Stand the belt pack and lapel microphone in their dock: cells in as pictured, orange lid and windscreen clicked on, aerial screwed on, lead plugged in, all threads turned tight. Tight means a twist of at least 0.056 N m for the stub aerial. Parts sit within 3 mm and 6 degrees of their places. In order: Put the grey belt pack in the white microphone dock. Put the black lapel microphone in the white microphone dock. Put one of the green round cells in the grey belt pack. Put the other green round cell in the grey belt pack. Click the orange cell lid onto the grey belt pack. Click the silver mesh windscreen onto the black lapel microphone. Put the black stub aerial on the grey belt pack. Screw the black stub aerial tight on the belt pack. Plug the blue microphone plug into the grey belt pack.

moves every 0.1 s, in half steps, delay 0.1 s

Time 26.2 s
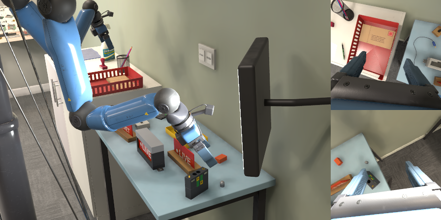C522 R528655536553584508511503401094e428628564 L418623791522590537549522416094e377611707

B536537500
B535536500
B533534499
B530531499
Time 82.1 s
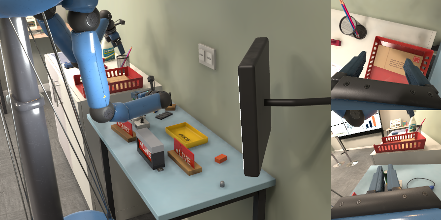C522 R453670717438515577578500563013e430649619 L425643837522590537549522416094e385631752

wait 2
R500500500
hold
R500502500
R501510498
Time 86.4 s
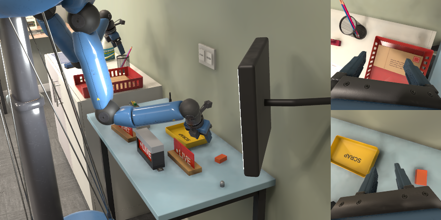C522 R532689626528580553583508445043e437648612 L425643837522590537549522416094e385631752

R556526428483532502500
R550524436486530501500
R541518449488524501500
R521510473493514501500
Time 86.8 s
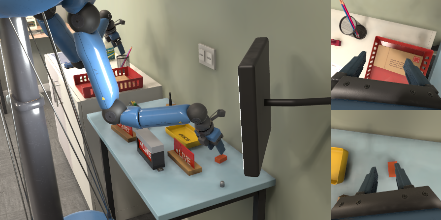C522 R544695611536586536568502427043e444647610 L425643837522590537549522416094e385631752

R506502492
hold
R500498500
R500502500
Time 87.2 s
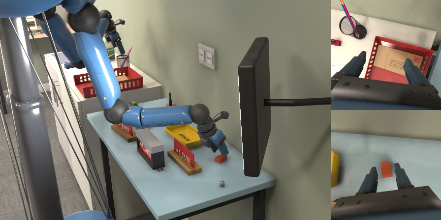C522 R545696609538587533565500424043e446647609 L425643837522590537549522416094e385631752

R503518504
R507532508
R507532508
R504522505
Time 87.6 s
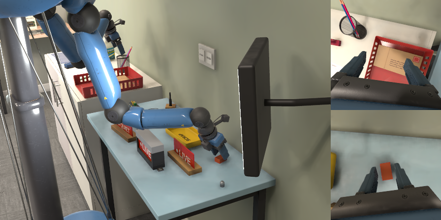C522 R546700610537587533565500424043e446647609 L425643837522590537549522416094e385631752

R502512501
R500504500501500498500
hold
R500498500500500500460
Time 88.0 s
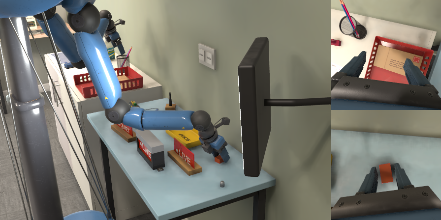C522 R547703610538586533565500424043e447646609 L425643837522590537549522416094e385631752

R500498500500500500460
R500500500500500500460
hold
hold
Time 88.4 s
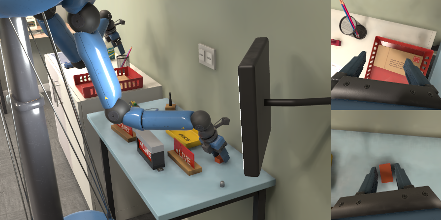C522 R547703610538586533565500424036e447646609 L425643837522590537549522416094e385631752

R500498500500500500471
R500496500
R500484500
R500472500
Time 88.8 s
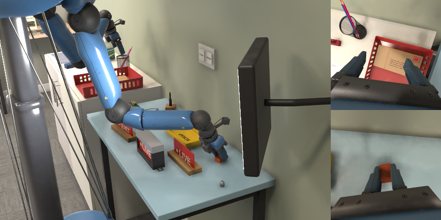C522 R547702610538587533565500424026e447646609 L425643837522590537549522416094e385631752

R500466500
R498468499
R498480499
hold
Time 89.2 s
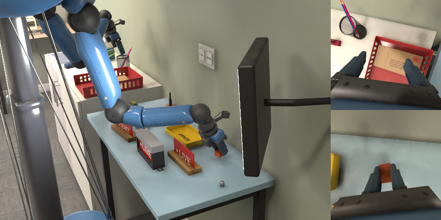C522 R547695610538586533565500424026e447646610 L425643837522590537549522416094e385631752

hold
hold
R482490522497492501500
R462480546497484501500
R447474562496480503500
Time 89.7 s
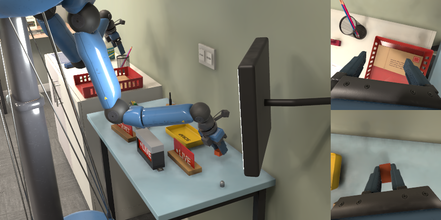C522 R545694612537587533567500426026e446647610 L425643837522590537549522416094e385631752

R438472574496478503500
R435470576496476503500
R435470576496474503500
R435472576498474504500
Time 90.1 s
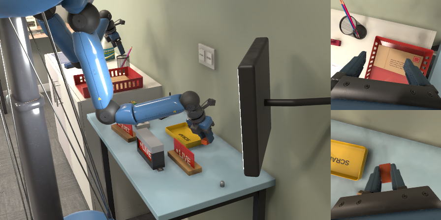C522 R531687629529589536580498440026e434649614 L425643837522590537549522416094e385631752

R434474578498474504500
R434474578498472504500
R434474578498472504500
R431476579499474502500
